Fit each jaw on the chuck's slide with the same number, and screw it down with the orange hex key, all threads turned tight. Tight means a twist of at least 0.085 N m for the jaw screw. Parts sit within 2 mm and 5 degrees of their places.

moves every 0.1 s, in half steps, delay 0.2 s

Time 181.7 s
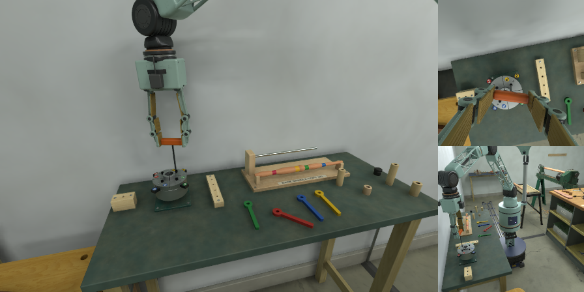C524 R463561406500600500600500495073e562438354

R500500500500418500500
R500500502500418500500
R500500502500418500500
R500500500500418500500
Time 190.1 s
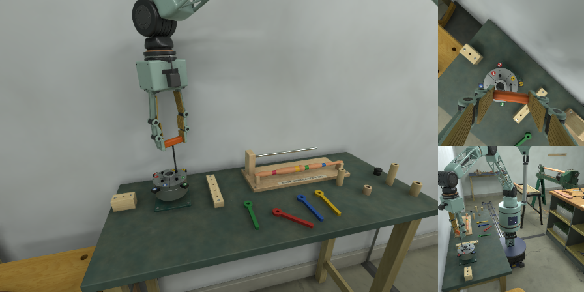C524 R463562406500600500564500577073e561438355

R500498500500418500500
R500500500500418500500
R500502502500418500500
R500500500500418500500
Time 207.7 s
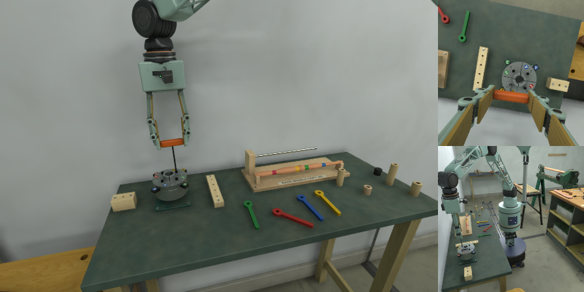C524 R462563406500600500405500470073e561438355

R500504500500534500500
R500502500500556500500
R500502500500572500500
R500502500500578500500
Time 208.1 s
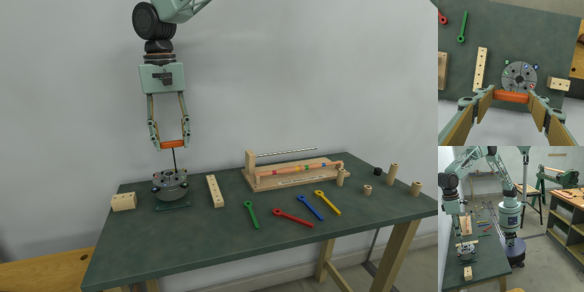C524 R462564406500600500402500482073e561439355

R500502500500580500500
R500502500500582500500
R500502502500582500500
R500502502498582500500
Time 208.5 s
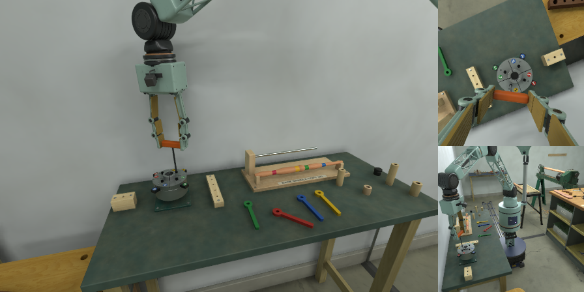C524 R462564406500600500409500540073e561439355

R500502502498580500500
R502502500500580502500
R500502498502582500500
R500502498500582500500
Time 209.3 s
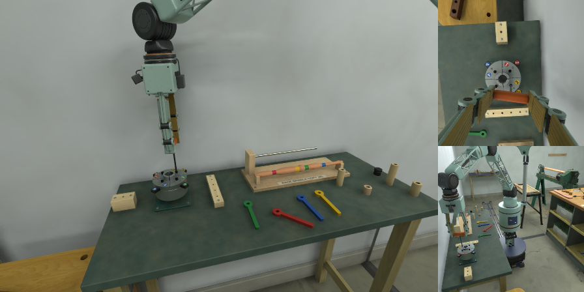C524 R463564406500600500507500600073e561439355

R500502500500582500500
R500502500500580502500
R500502500500580500500
R500502500500582500500
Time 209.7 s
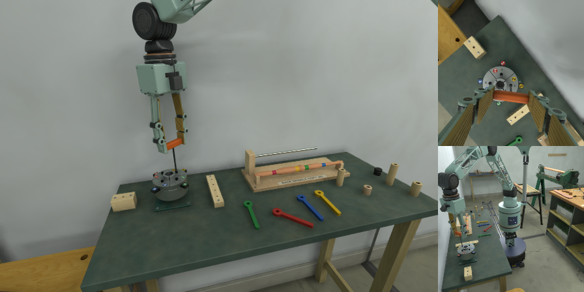C524 R463564406500600500564500577073e561438354

R500502500500582500500
R500502500500580500500
R500502500500580500500
R500502500500582500500
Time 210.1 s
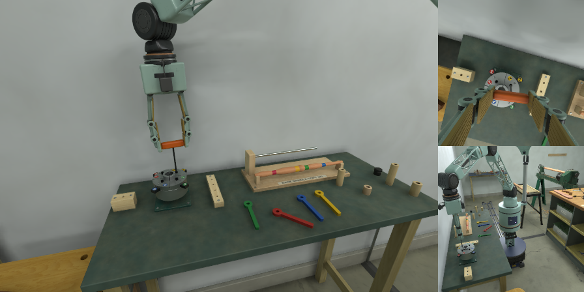C524 R463564406500600500596500526073e561439355

R500502500500582500500
R500502500500580500500
R500502500500580500500
R500502500500582500500
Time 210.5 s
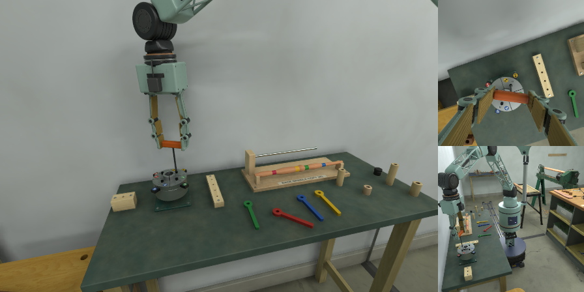C524 R463564406500600500594500466073e561438355

R500502500500582500500
R500502500500582500500
R500502500500584500500
R500502500500586500500
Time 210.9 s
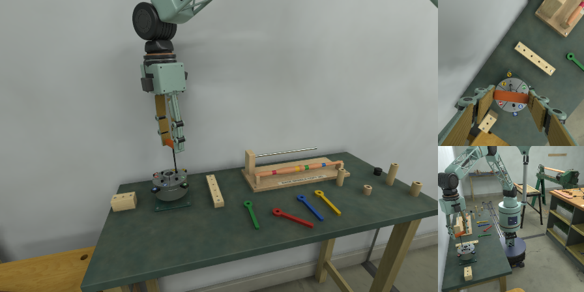C524 R463564406500600500559500419073e561439355

R500502500500586500500
R500502500500582500500
R498502500500572500500
R498502500500558500500
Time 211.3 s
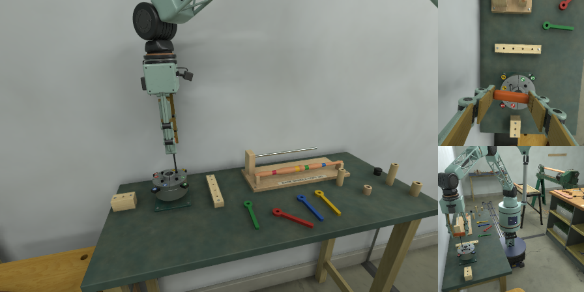C524 R463564406500600500502500400073e561438355

R500502500500534500500
R500502500500516500500
hold
hold
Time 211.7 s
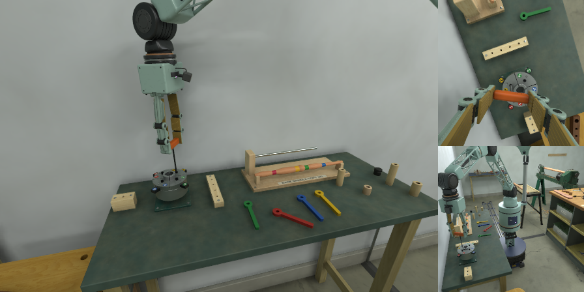C524 R463564406499600500472499404073e561439355

R500494498500500500500
R500484498500492500500
R500472500500484500500
R498466500500474500500
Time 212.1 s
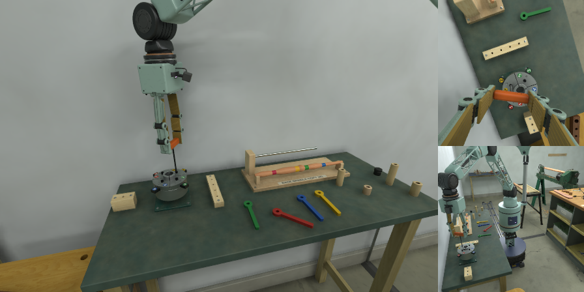C524 R462564406500600500473500404073e561439355

R496476500500454500500
R496482498500432500500
R496486498500422500500
R494488499500420500500
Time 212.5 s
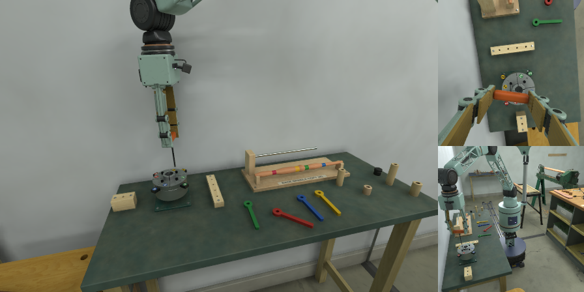C524 R462558406500600500500500400073e562437354

R492492499500420500500
R494494499500420500500
R496498498500420500500
R496498498500418500500
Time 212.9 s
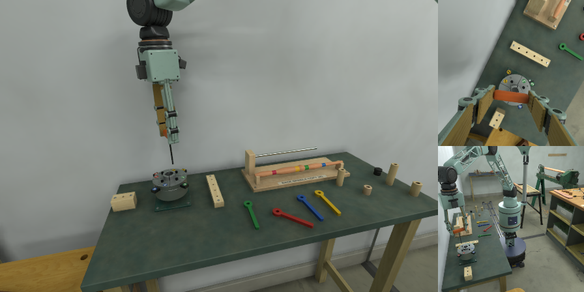C524 R461555406500600500557500418073e561438354

R494496501500418500500
R494496501500420500500
R494500499500420500500
R494500499500420500500
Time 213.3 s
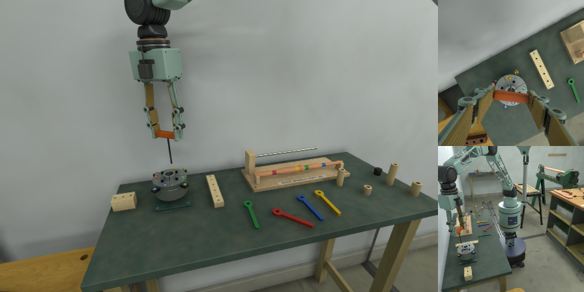C524 R460555406500600500594500466073e561438354

R494500499502418502500
R496500498500418502500
R496500498500420500500
R494500499500420500500
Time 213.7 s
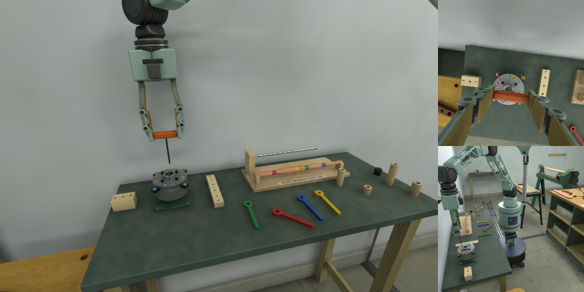C524 R458555405500600500596500527073e560439354

R494500499500418500500
R494500499500418500500
R494500499500420500500
R494502499500420500500
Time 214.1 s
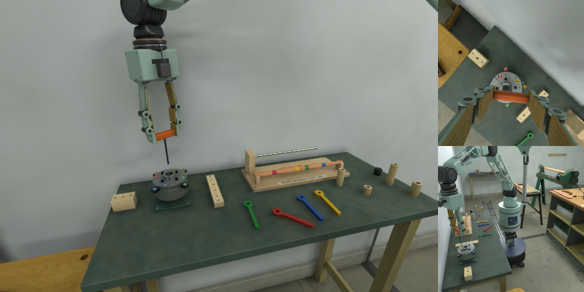C524 R457555405500600500564500577073e559440354

R496500498500420500500
R496502498500418500500
R496502498500418502500
R494502499500420502500
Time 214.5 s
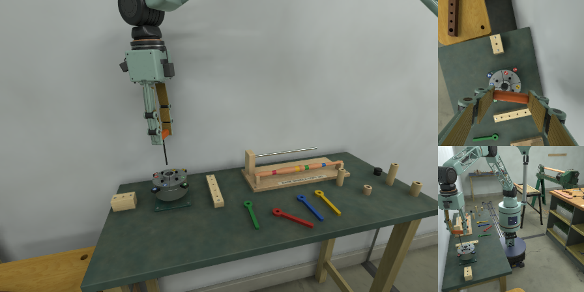C524 R456555405500600500508500600073e558441354

R494502499500420500500
R494502499502420500500
R496504498502418500500
R496502498500418500500
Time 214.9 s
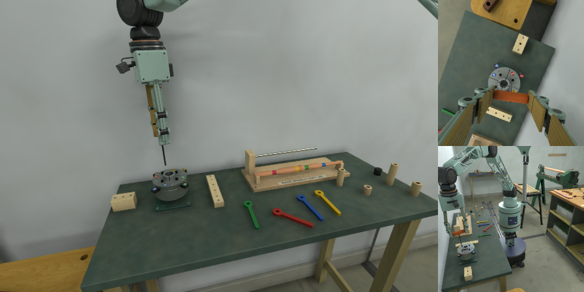C524 R455556405500600500449500586073e557441354

R494504499500420500500
R494504499500420500500
R494504499500418500500
R494504501500420500500
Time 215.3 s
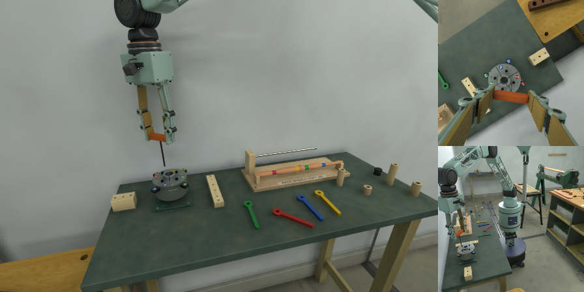C524 R454557404500600500409500541073e556442354

R494504499500420500500
R496504498500418502500
R496504498500418502500
R496504500500420500500
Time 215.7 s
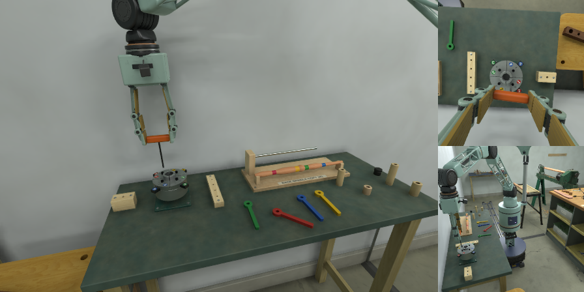C524 R452558404500600500402500481073e555444354

R494506499500422500500
R494510499500434500500
R498512500500456500500
R500510500500478500500
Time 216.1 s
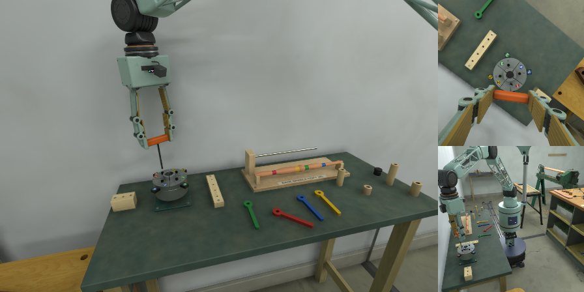C524 R451559404500600500429500430073e554444354

R500504500500492500500
hold
R500500500500498500500
hold
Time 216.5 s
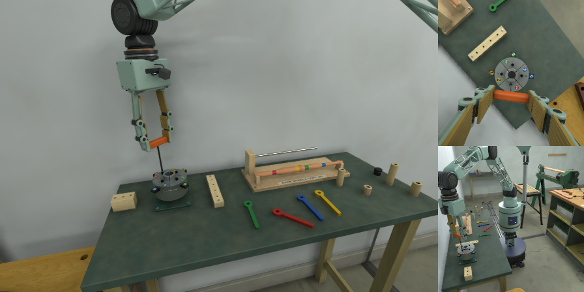C524 R451560404500600500441500419073e554445354

hold
R500504500
R500508500
R500512500
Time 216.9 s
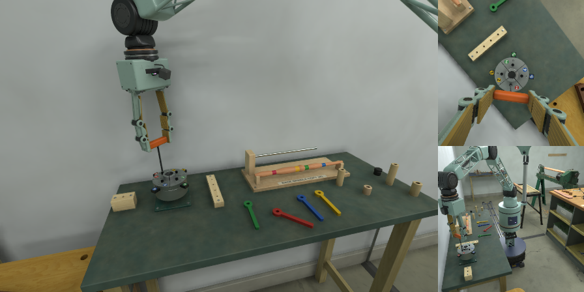C524 R451561404500600500441500419073e553445354

R500510500500504500500
R500506500500520500500
R500502500500536500500
R500502500500544500500
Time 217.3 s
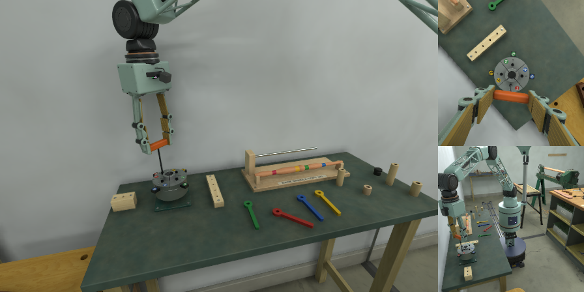C524 R451563404500600500439500421073e553445354

R500502500500546500500
R500502500500546500500
R500502500500546500500
R500502502500546500500
